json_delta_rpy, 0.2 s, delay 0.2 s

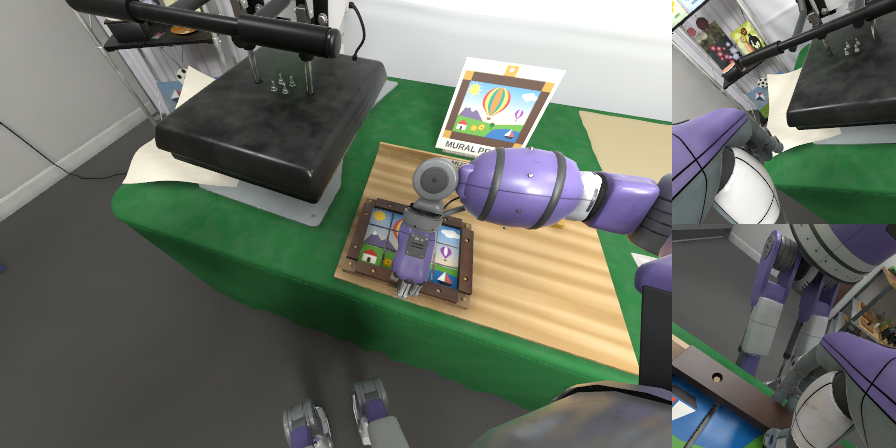R 286 -211 35, 0 0 -100, -83 56 0, 23, tips 15 28 124, 23 66 125, 6 66 125, -10 43 55. L 357 239 408, 0 0 -100, -100 0 0, 96, tips 15 12 123, 21 -106 124, 4 -106 125, -13 -107 122. Base. Head -16 57. Camera 158 -19 519, 53 -15 -84, -28 -96 0

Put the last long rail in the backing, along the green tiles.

{"right": {"position": {"x": -0.1, "y": 0.1, "z": 2.8}, "grip": 0.30, "thumb": {"thumb_x": -0.2, "thumb_y": -2.4, "thumb_z": 0.3}, "index": {"index_x": 0.2, "index_y": 2.7, "index_z": 0.2}, "middle": {"middle_x": 0.0, "middle_y": 2.6, "middle_z": 0.3}}}
